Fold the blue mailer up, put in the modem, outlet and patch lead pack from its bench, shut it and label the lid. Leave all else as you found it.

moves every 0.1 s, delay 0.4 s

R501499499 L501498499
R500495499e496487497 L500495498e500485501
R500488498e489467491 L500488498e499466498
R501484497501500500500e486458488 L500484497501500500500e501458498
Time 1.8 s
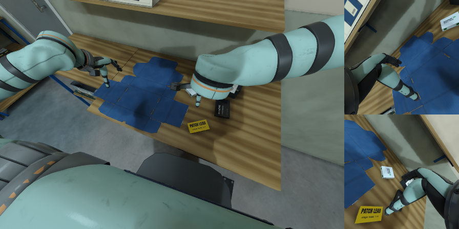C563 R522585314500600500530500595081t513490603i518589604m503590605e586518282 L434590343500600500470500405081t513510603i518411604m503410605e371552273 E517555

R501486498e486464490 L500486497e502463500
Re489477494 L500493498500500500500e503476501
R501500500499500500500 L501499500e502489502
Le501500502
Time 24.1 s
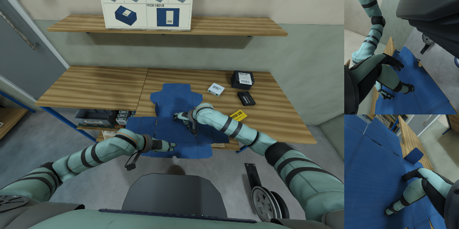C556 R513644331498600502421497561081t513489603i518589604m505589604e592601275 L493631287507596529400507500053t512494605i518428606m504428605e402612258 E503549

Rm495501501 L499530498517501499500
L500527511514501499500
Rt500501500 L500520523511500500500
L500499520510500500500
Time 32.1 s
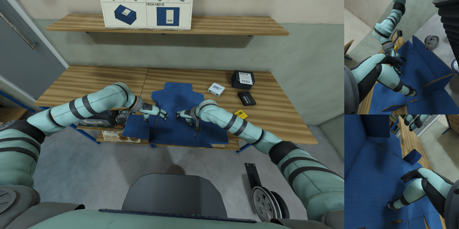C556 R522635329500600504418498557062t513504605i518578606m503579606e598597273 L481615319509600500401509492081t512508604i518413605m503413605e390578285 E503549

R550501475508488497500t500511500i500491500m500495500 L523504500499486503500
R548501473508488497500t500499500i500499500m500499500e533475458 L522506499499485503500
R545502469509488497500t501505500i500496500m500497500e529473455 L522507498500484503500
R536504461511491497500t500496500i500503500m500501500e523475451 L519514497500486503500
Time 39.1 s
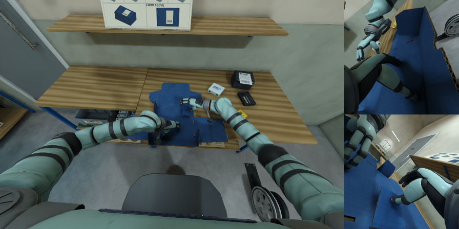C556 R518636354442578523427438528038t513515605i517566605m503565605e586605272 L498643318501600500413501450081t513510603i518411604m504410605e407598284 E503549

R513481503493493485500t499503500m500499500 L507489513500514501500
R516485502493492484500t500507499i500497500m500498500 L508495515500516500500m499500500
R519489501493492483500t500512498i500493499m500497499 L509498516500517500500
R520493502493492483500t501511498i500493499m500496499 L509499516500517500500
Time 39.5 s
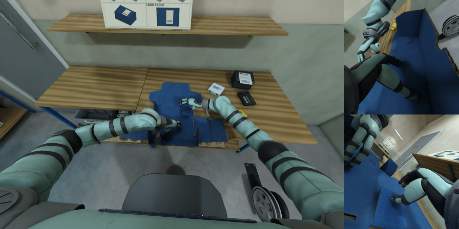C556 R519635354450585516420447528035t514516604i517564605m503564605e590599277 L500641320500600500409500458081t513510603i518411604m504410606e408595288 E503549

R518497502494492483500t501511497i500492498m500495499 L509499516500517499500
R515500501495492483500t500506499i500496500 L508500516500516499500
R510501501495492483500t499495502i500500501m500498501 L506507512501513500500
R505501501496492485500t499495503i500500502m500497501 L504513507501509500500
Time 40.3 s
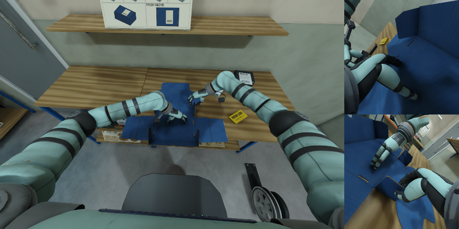C556 R533632355495600493401496511017t513527604i517556605m503557605e587578293 L507643333501600500400501502081t513510603i518411604m503411605e422589298 E503549

Rt500504500i500496500m500495500
R501498499t500504500i500495500m500495500
Rt500504500i500495500m500495500
Rt500504500i500495500m500495500
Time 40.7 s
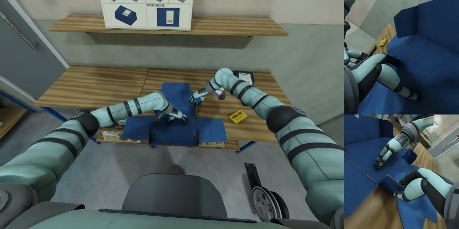C556 R535632356499600492400500510009t513529604i517551605m503552605e587577294 L507644334502600500400502503081t513510603i518411604m504411605e422589299 E503549

Rt499500500i500495500
Rt500506498i500496498m500499499 Lm499499501
Rt501513495i500493497m501498498
Rt502518492i499492495m501496497
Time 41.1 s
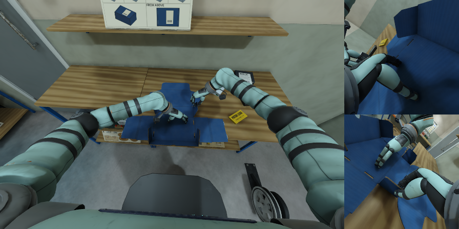C556 R536632356499600492400500510002t513532605i517546606m503547606e587577294 L507644333502600500400502503081t513510603i518411604m504411605e422589299 E503549

Rt502516493 Lt500500499m499498500
Rt502516494i499490496m500494498 Lm498498500
Rt502515494i500489496
R501498499 Lt500500501
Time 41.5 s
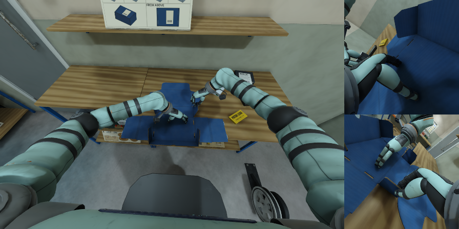C556 R536632356499600492400500510000t513534604i517545605m504546605e587577294 L507644333502600500400502503081t513510603i518411604m504411605e422589299 E503549

hold
hold
Lm498499501
hold
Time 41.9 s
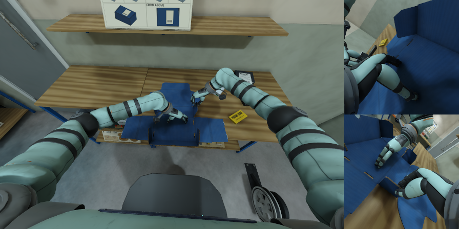C556 R536632356499600492400500510000t513534604i518545605m503546605e588577294 L507644333502600500400502503081t513511602i518411604m504410605e422589299 E503549

R499497497504500500500
R495493492512499499500
R495491488516499499500
R497490485515499500500
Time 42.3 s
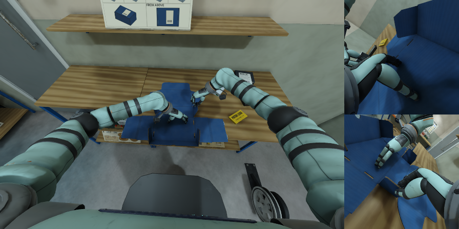C556 R536632356499600492400500510000t513534604i518545605m503546605e588577294 L507644333502600500400502503081t513510603i518411604m503410605e422589299 E503549

R498491484514500500500e523499486
R497492484513500500500
R497493482511500500500 Lt500501500
R497493481509499500500 L498503499m498502501
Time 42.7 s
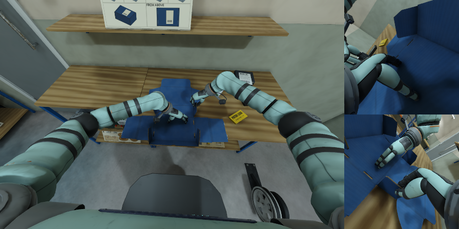C556 R534629352500599512400499509000t513534604i518545605m503546605e598578287 L507644333502600500400502503081t513510603i518411604m503409605e422589298 E503549

R497495481506499500500 Lm498503501
R497497481 Lm498505502
R497498481 Lt499500500
R496500480 Lm498507502
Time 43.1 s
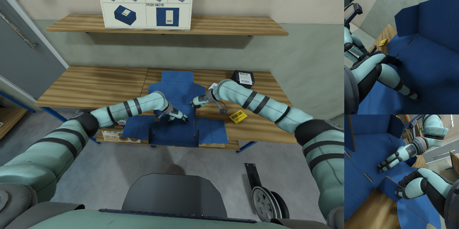C556 R533627345501596530400499508000t513534604i518545606m503545605e606578281 L507644333502600500400502503081t513511603i518411604m504407605e422589298 E503549

R497503479
R498508479 Lm498508501
R499511481 Lt498499500
R499514484t504515494i498488495m500497498 Lm499509501
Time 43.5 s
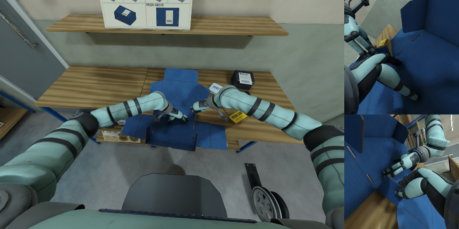C556 R532627338501595532400498508000t513534604i518545606m503544605e609579277 L507644333502600500400502503081t513512603i518411604m504407605e422589298 E503549

R499515488 Lt499498500m499510502
R500514493 Lm500510502
R501512497 Lm500511502
R501511500t502514494i501489495
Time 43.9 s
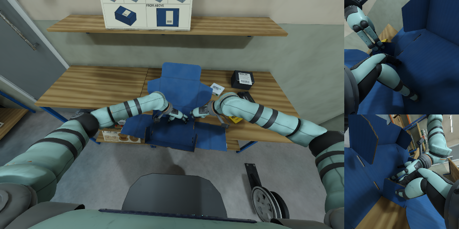C556 R531629331500595533400498508000t512535604i518545606m503544605e612581274 L507644334502600500400502503081t512512603i518411604m502407604e422589299 E503549

Lm500512502
R502508502 Lt501498501m501512502
Lt501497501
Lm501512502
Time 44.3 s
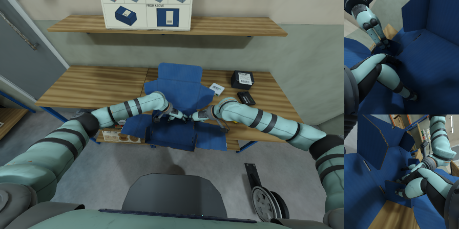C556 R530632328500595532400498508000t513535604i516546606m503544604e612582273 L507644334502600500400502503081t512510603i518411604m502408605e422589300 E503549

Lt501496501
Lm501512502
hold
Lm501512502
L497499497
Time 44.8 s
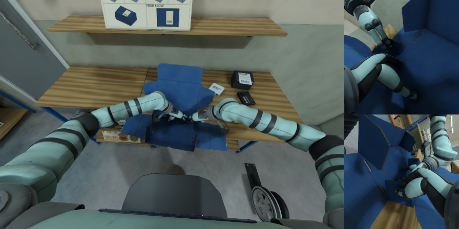C556 R531632328500595532400498508000t514536603i518546606m503545604e612582273 L507644334502600500400502503081t513508604i518411604m503410605e422589300 E503549

L494481489t501498500
L490462482499499502500t500501500
L487455481495496501500t500504499m500494499
L485457483491493500500m500491498
L484461487488490499500t499503500m500491499
L483468490486488498500
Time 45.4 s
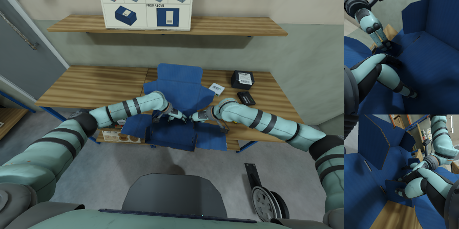C556 R531632328500595532400497508000t514536603i518547606m503545604e612582272 L505638331501600500400501503078t514506604i518411604m504420607e417585300 E503549

L484477492485487497500
L485485492486488495500
L487491493487488493500
L488495494488488491500
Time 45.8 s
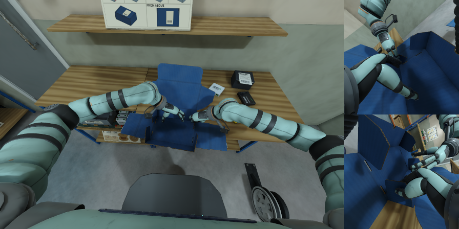C556 R531632328500595532400498508000t514536603i518547606m503545604e612582273 L499621324503599487400501490081t513511603i518411604m504412606e407576300 E503549

L488497494488488491500
L488498494488488492500
L488498494489488492500
L488498493489488491500
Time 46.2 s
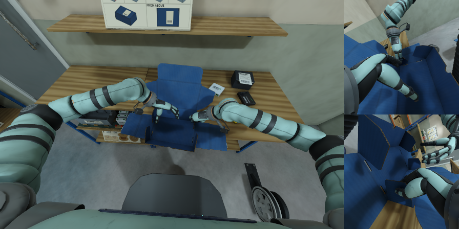C556 R531632328500595532400498508000t514536603i518547606m503545604e612582272 L493615320515594469405506471081t512511603i518411604m504411606e398575294 E503549

L489498493488488491500
L489498494488489491500
L488498494488489491500
L488498493489488492500
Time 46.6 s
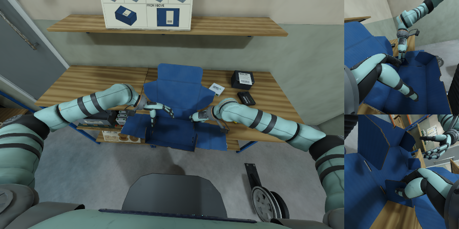C556 R531632328500595532400498508000t514536603i518547606m503545604e612582272 L487613317537583457414512450081t512511603i518411604m504411606e390578286 E503549

L489498493489488492500
L489498493488488491500
L489498493488488491500
L489499493489488491500
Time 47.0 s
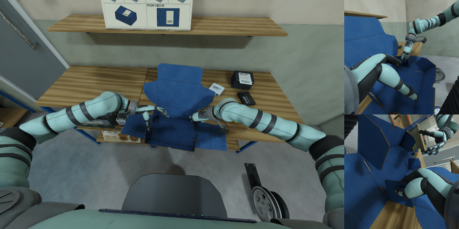C556 R531632328500595532400498508000t514536603i518547606m503545604e612582273 L483612314553570452425512435081t512511603i518411604m504411606e383580276 E503549

L491501493490489490500
L493503495492489488500
L494506497494489487500
L495508497495489486500
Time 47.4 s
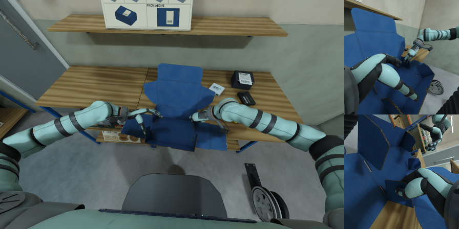C556 R531632328500595532400498508000t514536603i518547606m503545604e612582273 L478611311570554453440508421081t512511603i518411604m504411606e378581266 E503549

L496508497495490485500
L496508498495490485500
L496508498496489485500
L497510498496489486500e528534462
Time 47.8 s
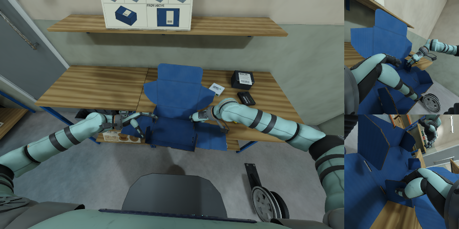C556 R531632328500595532400498508000t514536603i518547606m503545604e613582273 L475613310585534461456508411081t512511603i518411604m504411606e378591252 E503549

L498519500496491488500e535534468
L500525506497494491500e537530480
L504518519498497495500
L506509531
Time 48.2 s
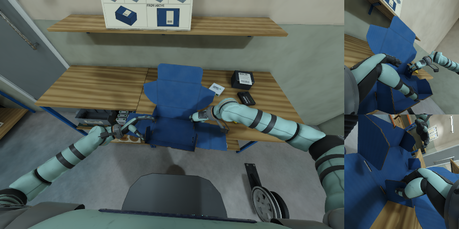C556 R531632328500595532400498508000t514536603i518547606m503545604e613582273 L473616309596511474473510404081t512511603i518411604m504411606e388606236 E503549

L507503537
L507501534t499497501i500502501m500503500e517508528
L508503521501499499500
L509505507501499497500t498495501i500505501
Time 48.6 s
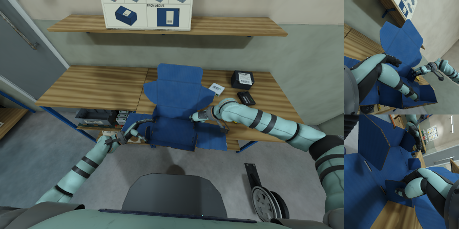C556 R531632328500595532400498508000t514536603i518547606m503545604e612582273 L473624315598499481481509402081t512511603i518411604m504411606e399615237 E503549

L509504501i500504501m498498499
L507504500t496490502i500508502m497501500
L504503500500500500500t495484502i499511501m497504499
Lt495487502i499509501
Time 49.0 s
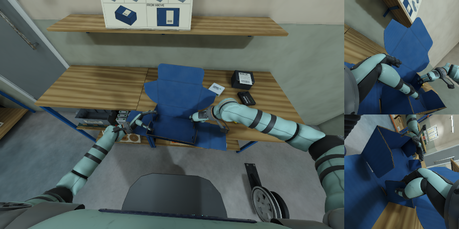C556 R531633328500595532400498508000t514536603i518547606m503545604e612582272 L477625326598497481481510402081t517508604i518413605m506416606e407618244 E503549

L500502501t496493500i500503500m497500499
Lt497502499i500497500
Lt497507499i500495499m497496500
R501503500500500499500 L499501500501500499500t497509499i500495499m497495500
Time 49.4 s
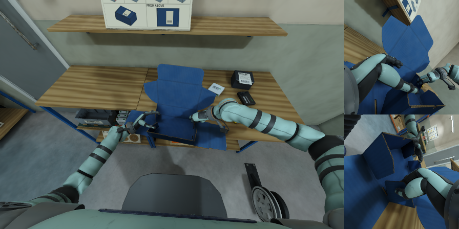C556 R531633329500595532400498508000t514536603i518547606m503545604e612583273 L479625326598497481482511402060t517495607i517424607m506421606e408619245 E503549

R500502498502501499500 L499499500507500498500t496508499i500496499
R499502496503501499500 L499499500509500498500t496506499i500497500m498495500
R499503495503500499500 L500499499t495508499i500495500m499495500
R499504495503500499500 Lt494511498i500493499m499493500
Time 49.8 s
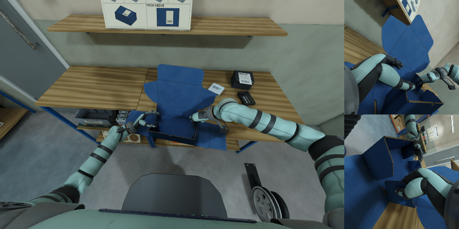C556 R531633328501595532400498508000t515536603i518547606m503545604e612583273 L479625326598497481482512402060t517495606i517422606m506422606e409619245 E503549

R499504494503500499500 L500499499t494511497i500494498m499494499
R499504495503500499500 L500499501501501500500t493510497e506502504
L500500502501502500500t492509497m500498500e508502504
L500500503t491508497e507502505
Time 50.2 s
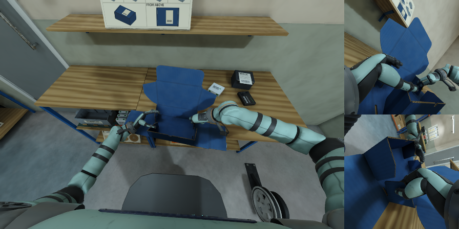C556 R530633326502593537400499508000t514536603i518547606m503545604e612584269 L479625326598496481482520404073t518501606i518416606m504416606e411620244 E503549

L500500503501501500500t490507497
L499500502501501500500t490505497
L499499502501501500500t490504498
L500500501499501500500t490503498
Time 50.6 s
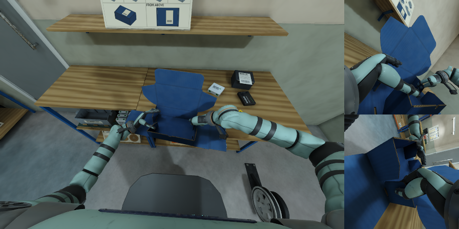C556 R530634326502591540400499508000t514536603i518547606m503545604e613586268 L479625327598496479480520404081t518509604i517415605m503410605e413621246 E503549

L500502500497501500500
L499503499495500501500
L499504499494500502500t491502498
L499504499496500501500
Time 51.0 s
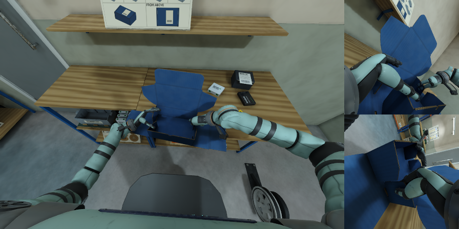C556 R530634325502591540400499508000t514536603i518547606m503545604e613586268 L480624329597496478479519404081t514513603i517415605m503410605e413620248 E503549

Lt492501499
hold
hold
Rt500511496i499490496m500497499 Lm497500500
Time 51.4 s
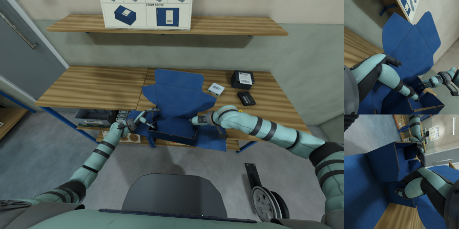C556 R530634326502591540400499508000t514536603i518547606m503545604e613586268 L480625329597497478478511403081t512512603i517415605m505410605e411619248 E503549

Rt500504499i500496499m500499500 Lt492501499
Rt500499500i500501500m500501500 Lm496500499
Rt500499500i500501500
Rt500499500i500502500m500502500 Lm495500500
Rt500498500i500502500m500503500 Lm495499500
Rt500495500i500506500m500506500 Lt492501499
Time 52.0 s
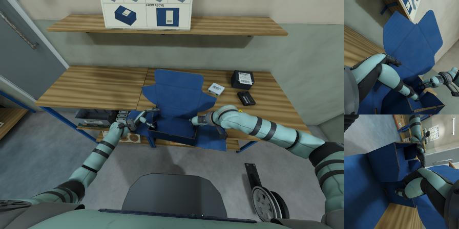C556 R530634326502592540400499508000t514535604i518547606m503545605e613586269 L480625330597497478478511403081t513511603i517414605m506411606e411619249 E503549

Rt499487500i500510499m500511500 Lm495500500
Rm500510501 Lt492500499
Lm494500500
Ri500502500
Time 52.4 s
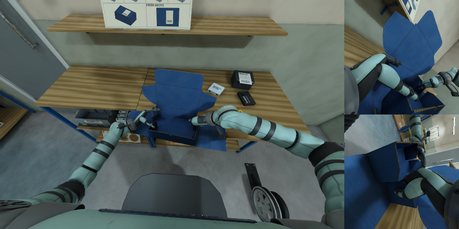C556 R530635326503592540400499508003t514533604i518550606m503547604e612586269 L480625330597497478478511403081t513511603i517414605m505410605e411619249 E503549

hold
R499497499t500499501 Lm495501500
R499480493
R500463486t500497500i500502500m500503500
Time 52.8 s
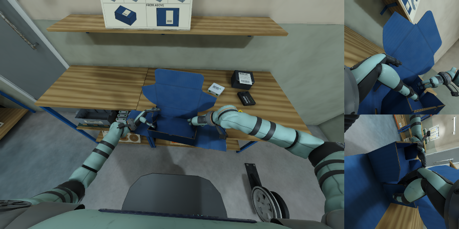C556 R530635326503592540400499508025t513521604i518559605m503558605e612586269 L480625330597497478478511403081t512511603i517414605m504410605e411619249 E503549

R509467479499503504500t500492500i500508500m500509500 Lt493500499m495501500
R520482475498507509500t500487500i500513500m500514500
R529498474498509513500t500483500i500517500m501517500 L500503497m495501500
R533509475498511514500t500485500i500515500m501514500 Lt494500499
